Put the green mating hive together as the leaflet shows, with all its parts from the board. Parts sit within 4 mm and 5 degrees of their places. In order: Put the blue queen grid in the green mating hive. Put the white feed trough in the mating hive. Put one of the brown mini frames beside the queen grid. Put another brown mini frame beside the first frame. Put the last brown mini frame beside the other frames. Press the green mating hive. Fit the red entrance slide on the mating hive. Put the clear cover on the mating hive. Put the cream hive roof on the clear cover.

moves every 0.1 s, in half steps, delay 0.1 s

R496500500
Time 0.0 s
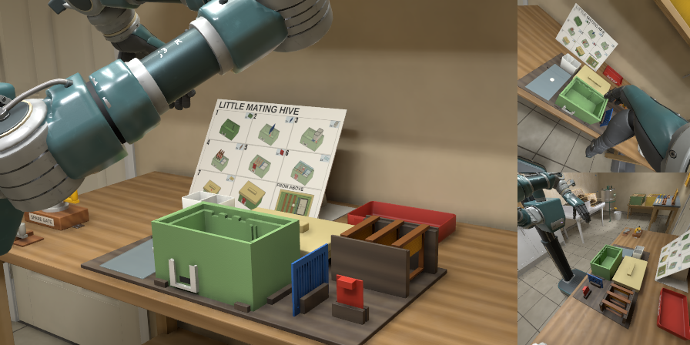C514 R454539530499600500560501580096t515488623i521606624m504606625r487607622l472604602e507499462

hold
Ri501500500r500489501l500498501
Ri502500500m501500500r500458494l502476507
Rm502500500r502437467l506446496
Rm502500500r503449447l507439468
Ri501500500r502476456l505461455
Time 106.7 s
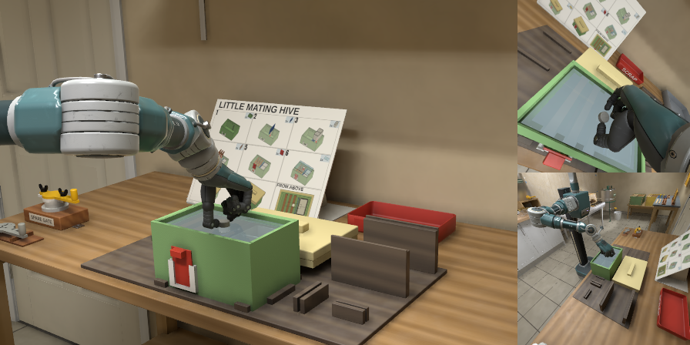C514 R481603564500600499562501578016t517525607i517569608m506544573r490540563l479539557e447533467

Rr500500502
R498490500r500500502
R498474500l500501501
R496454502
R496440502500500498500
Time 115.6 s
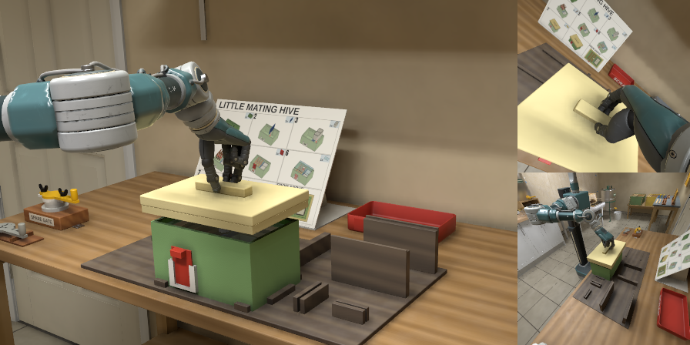C514 R481583565501600500561499579020t515530624i523565625m506565625r490543556l478542551e446530464

R496506502
R498504500
hold
hold
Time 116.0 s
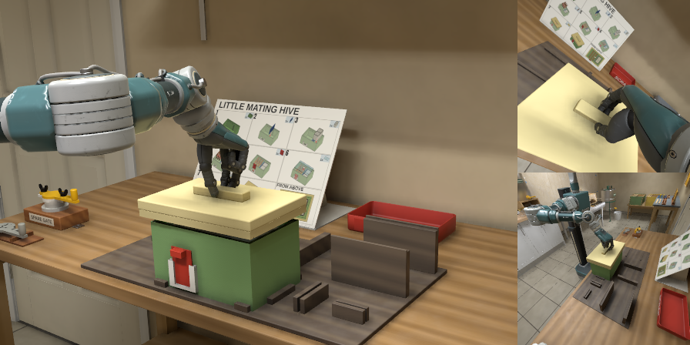C514 R481584564501600500561499579020t515530624i523565625m506565625r490543556l478542551e446531464

R496498500
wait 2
R498500500
R500504502500502500500
R502508502500502502500
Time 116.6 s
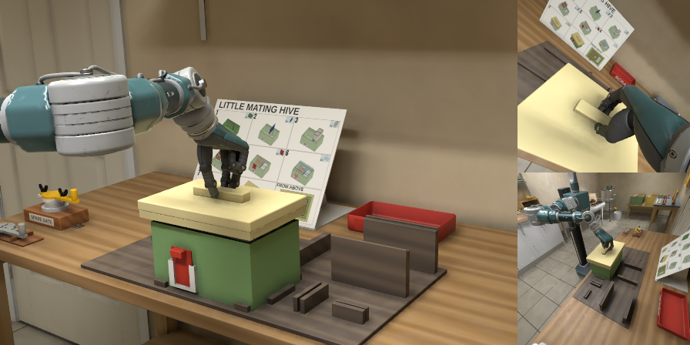C514 R481585564501600500561499579020t515530624i523565625m506565625r490543556l478542551e446531464

R500510502
R498510500
R496508500
R496508500
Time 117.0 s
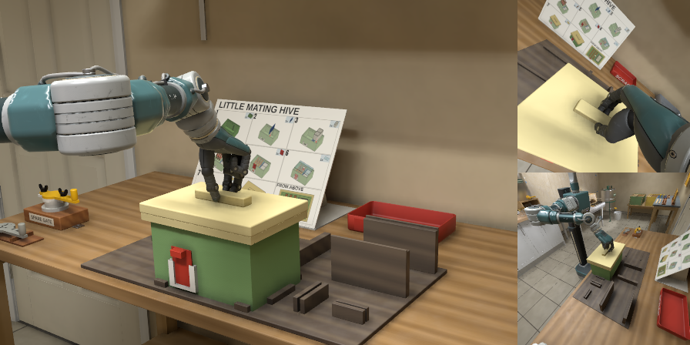C514 R481587565500600500561500579020t515530624i523565625m506565625r490543556l478542551e446531465

R498508500
R498510500
R498510500
R496510500
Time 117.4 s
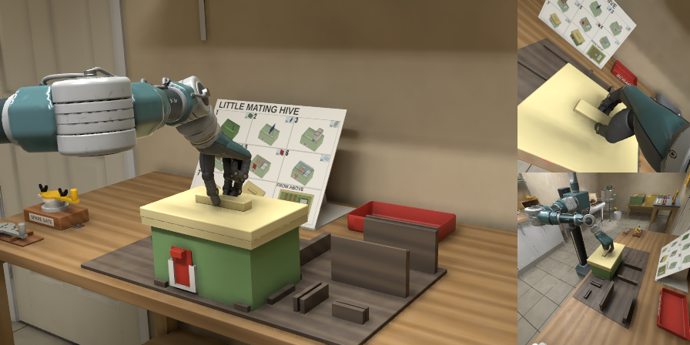C514 R481589565500600500561500579020t515530624i523565625m506565625r490543556l478542551e446531465

R496508500
R496508500
hold
hold
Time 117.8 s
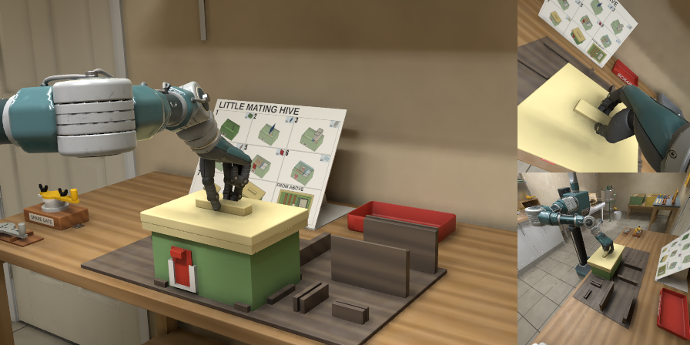C514 R481591565500600500561500579020t515530624i523564625m506565625r490543556l478542551e446532465

hold
Rt501515496i500492498m499493498
Rt500501500i500499500m500499500
Rt500499500i500501500m500501500
Rt500499500i499502500m500502500
Rt500499500i500502500m500502500
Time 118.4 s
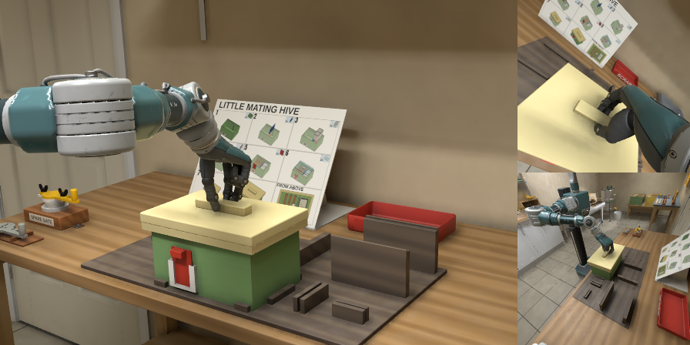C514 R481591565500600500561500579024t515527624i523566626m506566625r490543556l478542551e446532465

Rt500498500i500503500m500503500
Rt500494500i500505500m500506500r500498504l501498502
Rt500495500i500504500m500504500l500499503
Rr500498507l501498506
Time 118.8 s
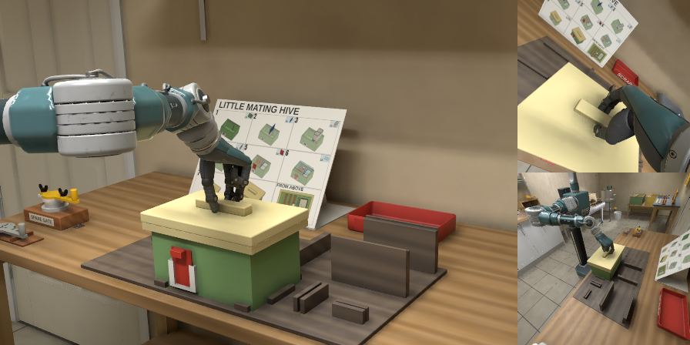C514 R481591565500600500561500579032t515523624i523570626m506571625r490542558l478541552e446532465

Rl500499504
hold
Ri501500500r500500502l500500502
Rr500500502
Rr500500502
Rr500500502l501500501
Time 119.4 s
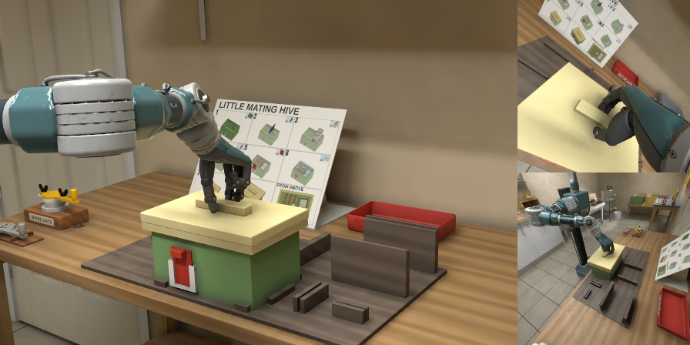C514 R481591565500600500561500579035t515521624i524571626m506572625r490541565l478540558e446532465

R496496500
R496478500
R496456496t500498500i500503500m500503500l500499501
R494432485t500492500i500508500m500508500
R489420469t500487500i500513500m500513500
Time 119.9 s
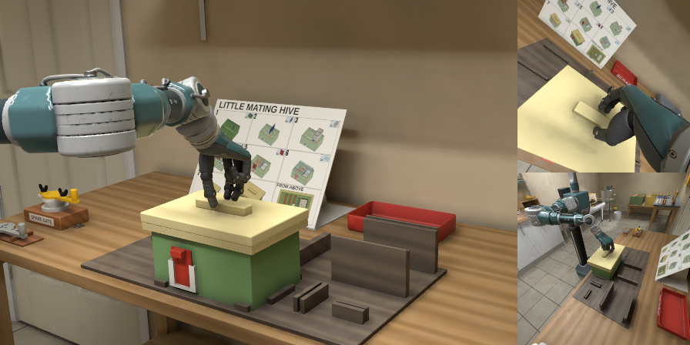C514 R481587564500600500561500579036t515521624i524572626m506572625r490541566l479539559e446531464

R484422444t500483500i500516500m500516500
R480434425t500483500i500517500m500517500
R478450421
R477462427
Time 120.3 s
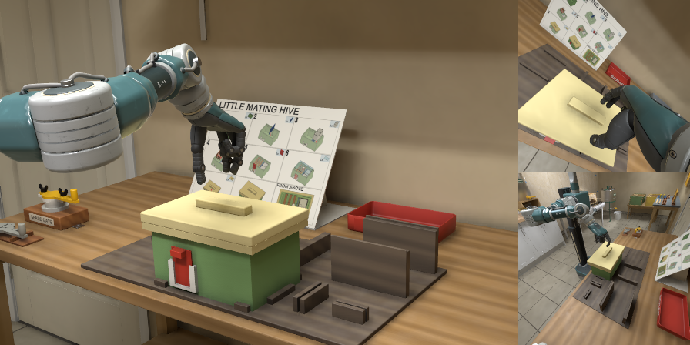C514 R479573554500600500561500579071t515504625i524590626m506590625r490541566l479539560e442534455

R482474440498500500500
R487480454
R491490475
hold
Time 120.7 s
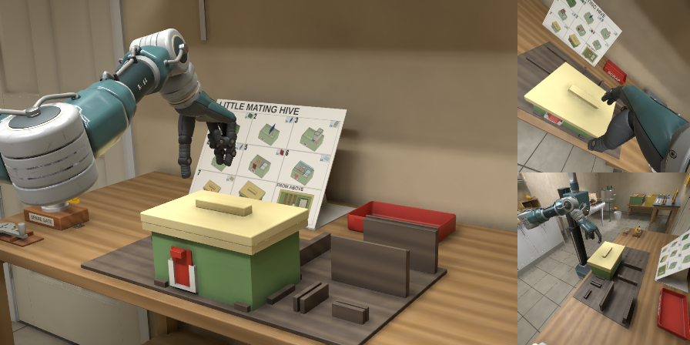C514 R476567542500600500561500579083t515498624i524596626m506596625r490541566l479539560e436539446

hold
hold
hold
hold
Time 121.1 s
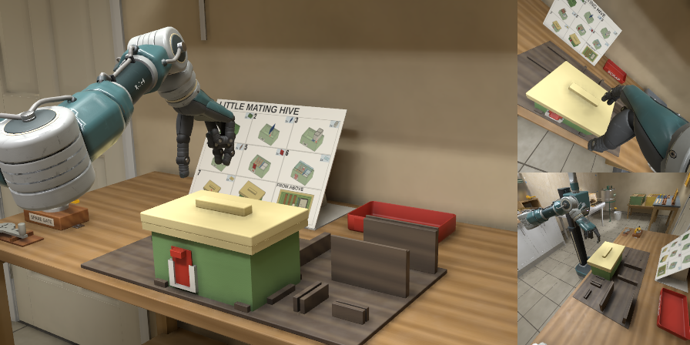C514 R475567541500600500561500579083t515498624i524596626m506596625r490541566l479539560e435539445

hold
hold
hold
hold
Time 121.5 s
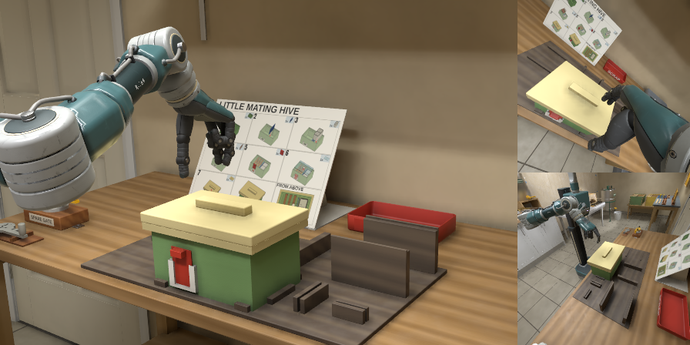C514 R475567541500600500561500579083t515498624i524596626m506596625r490541566l479539560e435539445

hold
hold
hold
hold
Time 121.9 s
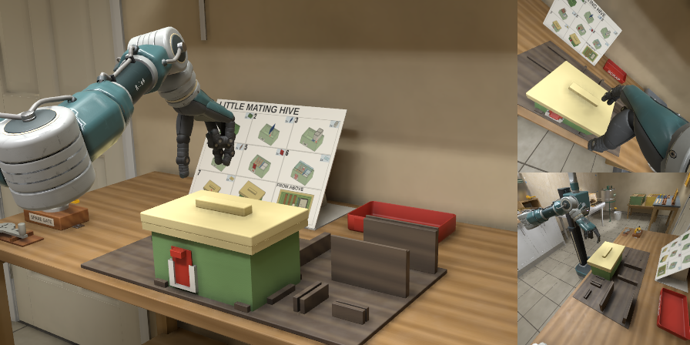C514 R475567541500600500561500579083t515498624i524596626m506596625r490541566l479539560e435539445

done
